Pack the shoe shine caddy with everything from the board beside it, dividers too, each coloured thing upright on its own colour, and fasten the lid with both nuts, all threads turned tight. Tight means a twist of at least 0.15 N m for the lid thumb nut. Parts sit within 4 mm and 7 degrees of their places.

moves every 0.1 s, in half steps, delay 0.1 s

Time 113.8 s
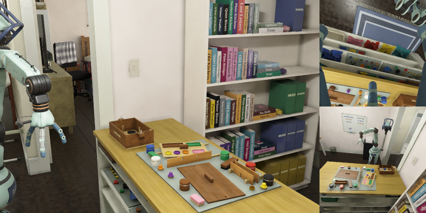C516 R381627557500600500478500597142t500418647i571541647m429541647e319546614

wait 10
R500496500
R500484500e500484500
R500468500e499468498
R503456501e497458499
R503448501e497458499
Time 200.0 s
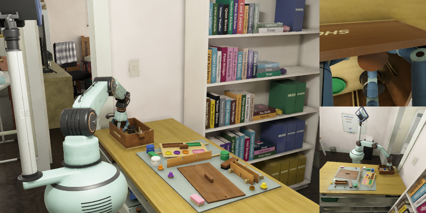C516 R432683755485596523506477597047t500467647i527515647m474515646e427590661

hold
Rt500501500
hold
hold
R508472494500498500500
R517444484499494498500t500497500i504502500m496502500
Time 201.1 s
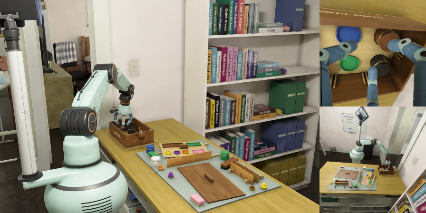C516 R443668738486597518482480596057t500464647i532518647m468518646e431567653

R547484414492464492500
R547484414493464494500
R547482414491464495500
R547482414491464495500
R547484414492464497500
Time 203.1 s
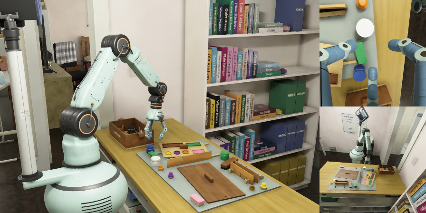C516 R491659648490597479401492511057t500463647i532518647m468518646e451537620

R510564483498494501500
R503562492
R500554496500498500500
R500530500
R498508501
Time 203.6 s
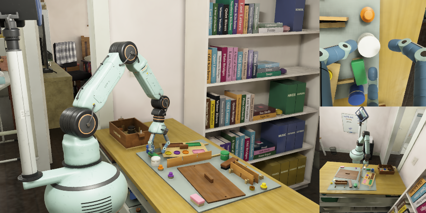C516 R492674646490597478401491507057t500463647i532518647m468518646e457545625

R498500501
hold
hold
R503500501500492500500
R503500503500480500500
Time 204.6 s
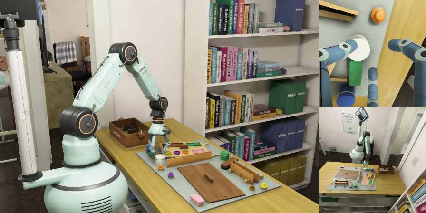C516 R494674647497597477402492479057t500463647i532518647m468518646e455545626

R505500506500470500500
R504500505500476500500
R503500503498482501500
R503500501498490501500
hold
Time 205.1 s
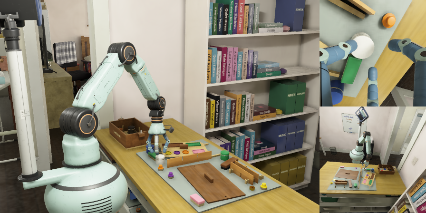C516 R495674649503597476410492457057t500463647i532518647m468518646e454545627

hold
R501500502498492496500t500499500i500501500
R502498505498482495500
R503498507497474493500
R505498506495470494500
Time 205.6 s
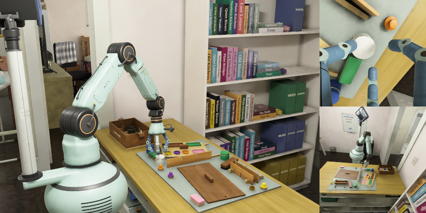C516 R496674649509596475416494447058t500463647i532519647m468518646e453544628

R505498506493470494500
R505498506492474492500
R505498506495478494500
R504498505496484495500
R501498502497490497500
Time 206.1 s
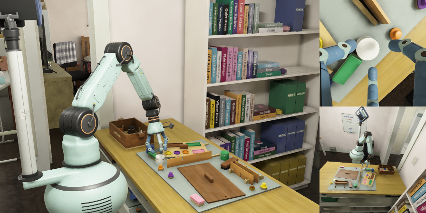C516 R498673651519594473428495430058t500463647i532519647m468518646e450544630

R500500500
hold
hold
hold
R500516500
R500532500
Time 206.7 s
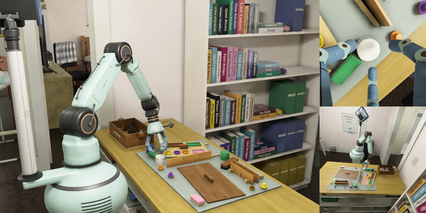C516 R498673651521594473430495428058t500463647i532519647m468518646e450545631

R500540500
R500538500
R500536500
R500532500
R500520500
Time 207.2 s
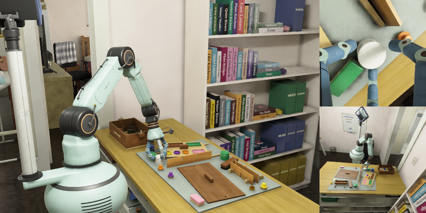C516 R498684651521594472430494429058t500463647i532519647m468518646e453552635

hold
hold
Rt500505500i496497500m504498500
hold
Rt500505500i496497500m504498500
Rt500505500i495497500m504498500
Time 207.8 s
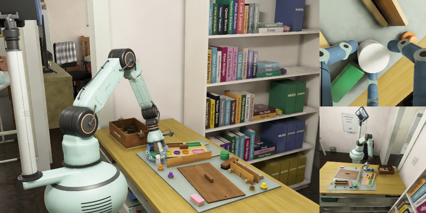C516 R498685651521594472430495428051t500467647i529517647m471517646e453552635

Rt500505500i495497500m504498500
Rt500505500m504498500
Rt500503499i496498499m503498499
Rt500507497i490494495m509494496
Rt500512495i483490492m515490493
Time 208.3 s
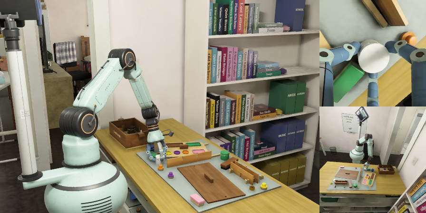C516 R498685651521594472430495428044t500470647i526515647m473515647e453552635

Rt500513495i483490492m517490493
hold
Ri484491494
hold
Rm516491494
hold
R500496500
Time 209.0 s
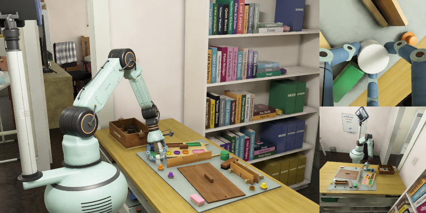C516 R498685651521594472430495428043t500471646i525514646m474515646e453552635

R499472503500502500500
R496444506
R488426518500504500500
R479422536500508500500
R465434559500512500500
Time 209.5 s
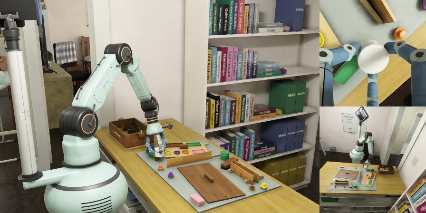C516 R495670655520594472428495431043t500471646i525514646m474515646e447544631

R454454575501514502500
R450470585499516503500
R449478588498518501500
R449482586498518501500
R447480587500518500500
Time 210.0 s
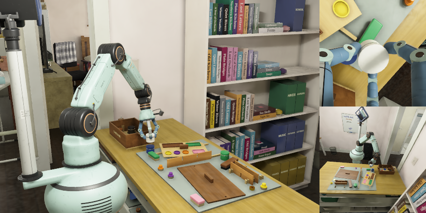C516 R482661677515594469418494443043t500471646i525514646m474515646e440548638

R447480587500518500500
R447480587500518500500i485490494m517492493
R448480589498518501500
R449484588498518501500
R447492587500518500500
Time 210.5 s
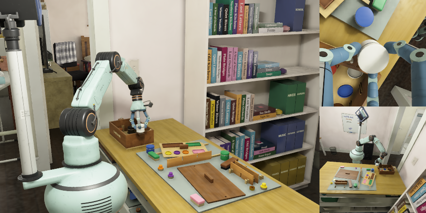C516 R467656701509593465410493458043t500471646i525514646m474515646e435561649

R447504583500516500500
R454522569500514500500
R464540551500512500500
R473554532500508500500
R479562518500506500500
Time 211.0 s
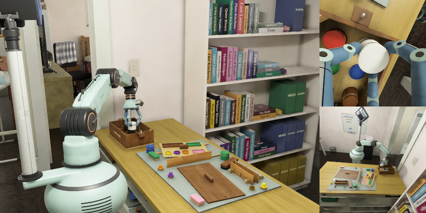C516 R455665718505593463405493470043t500471646i525514646m474515646e432583659

R487564506500504500500
R492566497
R495558494
R498548495
R498530496
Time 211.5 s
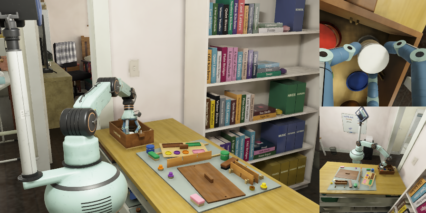C516 R453680717505593463405493471043t500471646i525514646m474515646e431592661

hold
hold
hold
R502500499
R500502500
R500506500
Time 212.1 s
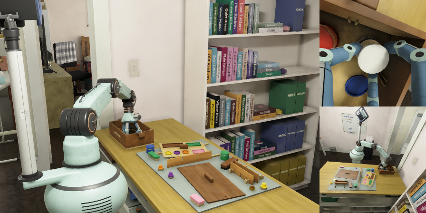C516 R453681717505593463405493471043t500471646i525514646m474515646e431593661

R500510500i484492493m516491493
R499512498
R499512498
R500508500
hold
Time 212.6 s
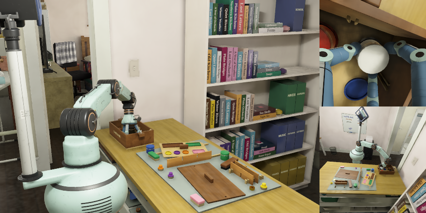C516 R453684717505593463405493471042t500471646i525514646m474515646e431594661

hold
Rt500510497i488493496m512493495
Rt500503499i496498499m504498499
Rt500499500i501501500m499501500
Rt500497500i503501500m497502500
Ri502501500m498501500
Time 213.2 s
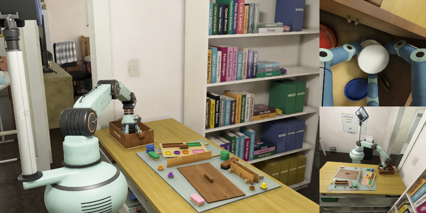C516 R453684717505593463405493471046t500470646i526516647m473516646e431594661

hold
Rt500499500
Rt500499500i501501500
Rt500499500
Rt500499500
hold
R500496500i501500500m499501500
R502470505
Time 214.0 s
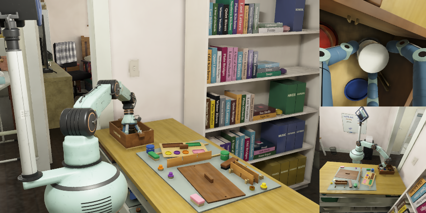C516 R453683717505593463405493471051t500466646i529517647m471517646e431594661

R507442510
R519422509502502499500
R534418502503504497500t500497500i503502500m498501500
R559428489506508495500
R578450474508512494500t500497500m498501500
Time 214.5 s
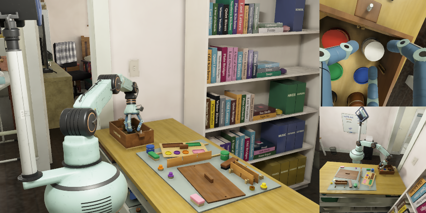C516 R461665718505594466404496474055t500464646i531518647m469518646e435583658

R591472464509512491500
R597492457511512491500
R596502455511514491500
R598504454511514491500
R598504454512514492500
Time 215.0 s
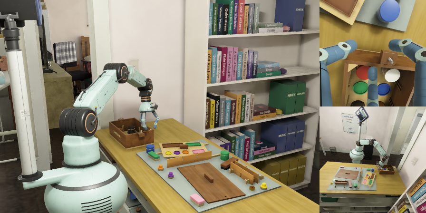C516 R487662707509596475401506486058t500463646i532519647m468518646e446570650

R596504455512514492500
R598506454512514492500
R598504454512514492500
R597504453512514492500
R595506453512514492500
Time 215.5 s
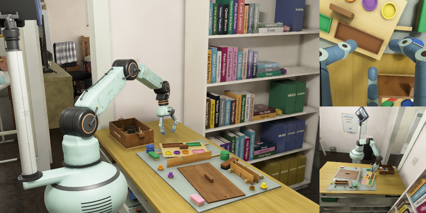C516 R513663694512598484401512501058t500463646i532519647m468518646e458565641

R596506455512514492500
R598506454513514494500
R596506455513514494500
R596504455513514494500
R596506455513514494500
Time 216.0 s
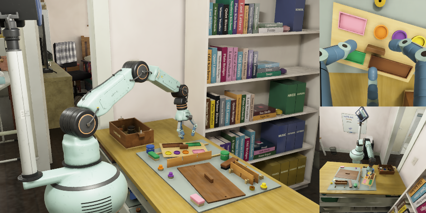C516 R543665681516599495403517518058t500463646i532519647m468518646e471568633

R598506454513514494500
R596506455513514494500
R598506454514514496500
R598506454514514496500
R596506455514514496500
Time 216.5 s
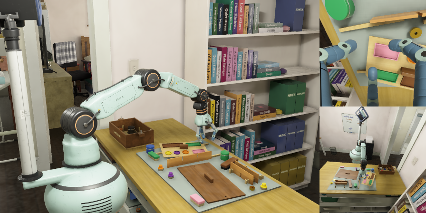C516 R567667670519598504406517531058t500463646i532519647m468518646e485578623

R592506457514514496500
R587510459512512497500
R560524473509508496500
R533536485
R512524497502502499500
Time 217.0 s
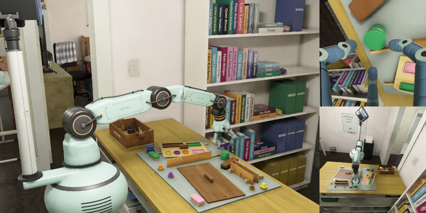C516 R585671661522597511410516541058t500463646i532519647m468518646e495596615

hold
hold
R500502500
hold
R500502500
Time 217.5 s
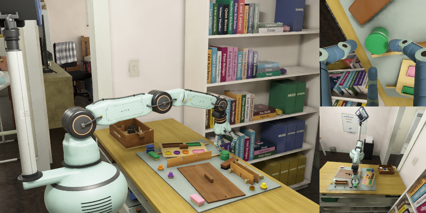C516 R586673661522597511410515541058t500463646i532519647m468518646e496598615

R500514500
R500528500
R501534502
R501532502
R500532500
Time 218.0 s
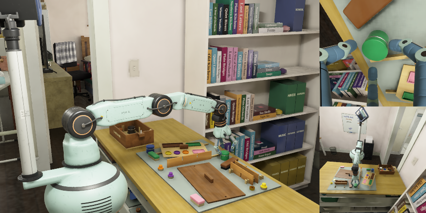C516 R586679661522597511410515541058t500463646i532519647m468518646e496604615

R500530500
R500518500
hold
R500500500
Rt500505500i496497500m504498500
hold
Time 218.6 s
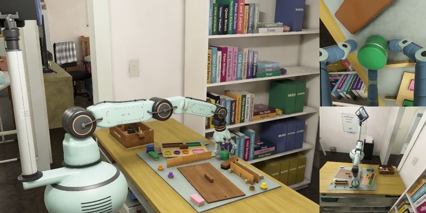C516 R586683661522597511410515541057t500464646i532518647m469518646e496607615

Ri495497500m504498500
Rt500505500i495498500m504498500
Ri495498500m504498500
Rt500505500i495498500m504498500
Rt500502499i496498499m504498499
Rt500507497i490494496m510494496
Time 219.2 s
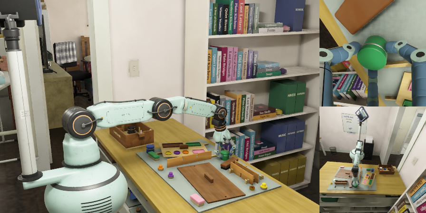C516 R586683661522597511410515541045t500470647i526515647m473516647e496607615

Rt500512495i484490493m516490493
Rt500513496i484490493m517490493
Rt500512496
hold
Rm515491494
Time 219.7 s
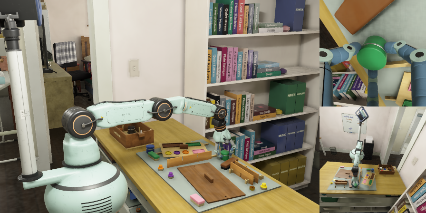C516 R586683661522597511410515541042t500471646i525514646m475515646e496607615

hold
hold
R498470501
R494438505
R478420514
R458424528
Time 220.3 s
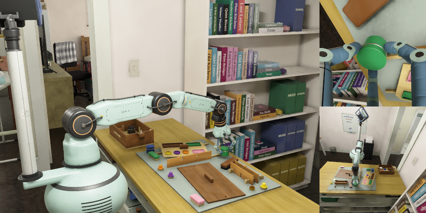C516 R583671663522597511410516541042t500471646i525514646m475515646e494594616

R435444542
R420468551
R410482558
R409488560
R409492560
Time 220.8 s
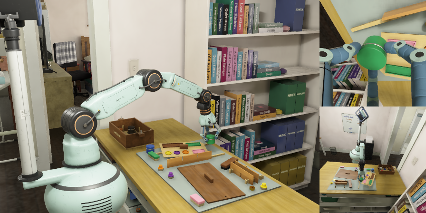C516 R563664676522597511410516541042t500471646i525514646m475515646e482572624

R410494558
R410492558499498503500
R411492557
R410492559
R410492559
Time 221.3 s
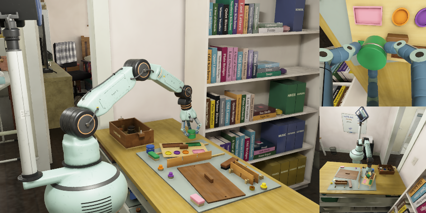C516 R538662692521597511410515540042t500471646i525514646m475515646e468563632

R410492558
R411494557
R410492559
R410494558
R410492558500498500500
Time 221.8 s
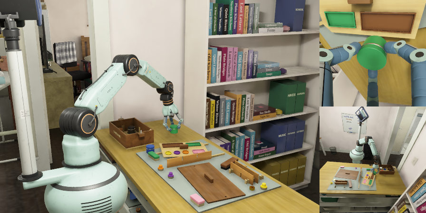C516 R514660708521597511410515540042t500471646i525514646m475515646e455559640

R410492559
R410492559
R410494559499500503500
R410492559
R410492558
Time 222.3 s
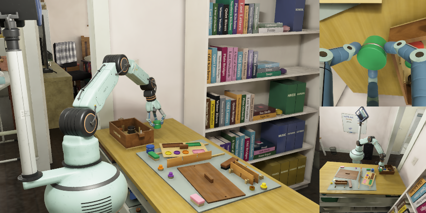C516 R486658726521597510409515540042t500471646i525514646m475515646e442561647

R411494557500498500500
R412498559
R416508557
R425524553501500502500
R445540544
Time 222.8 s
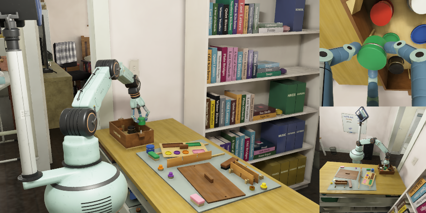C516 R466660740520597510409515539042t500471646i525514646m475515646e432570654

R464552531
R481562522
R493564514
R501562508i485490493m514490494
R504552505
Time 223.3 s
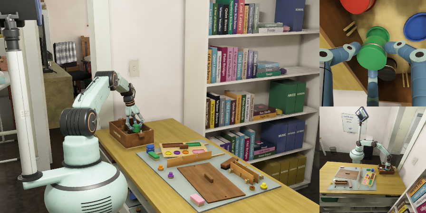C516 R461676746520597510409515539042t500471646i525514646m475515646e430585660

R505530502
R503508501
hold
hold
hold
R500502500
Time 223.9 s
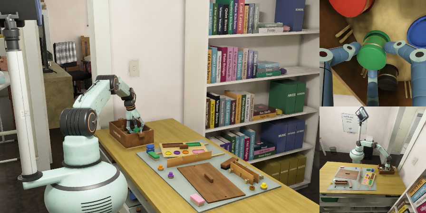C516 R461680746520597511409514539042t500471646i525514646m474514646e431588660

R500504500
R498508501
R498510501
R499510498
R500510500
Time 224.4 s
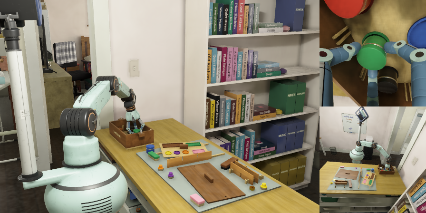C516 R461682746520597511409514539042t500471646i525514646m474514646e430589661

R500506500
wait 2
Rt500511496i487491494m512492495
Rt500504499i495496498m505496498
R500502500t500499500i501500500m499500500
Rt500497500i502501500m498501500
Ri502501500m498501500
Ri501501500
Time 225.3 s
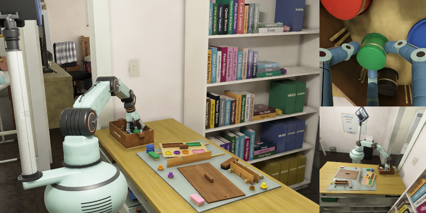C516 R461683746520597511409514539048t500467646i527515646m472516646e431590661

hold
Ri501501500
hold
Ri501501500m499501500
Ri501501500
R500498500t500499500
R498476496
R496446491t500496500i503502500m497502500
R500426476499498503500
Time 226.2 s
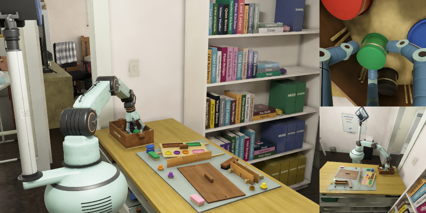C516 R461680746520597511409514539051t500466646i529517647m471517646e430585660

R507420457498496505500
R522434436496496511500
R534456415496494515500
R541474405496492515500
R544478402494492516500
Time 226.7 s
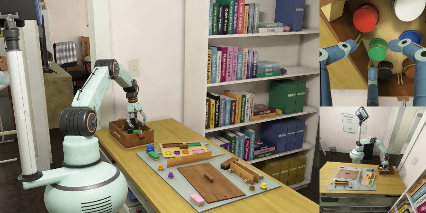C516 R466664729511599510406507535057t500463646i532518647m468518646e435560648

R543484404494492516500
R545484404494492516500
R545486404496494515500
R544486402497494517500
R541500410496492515500
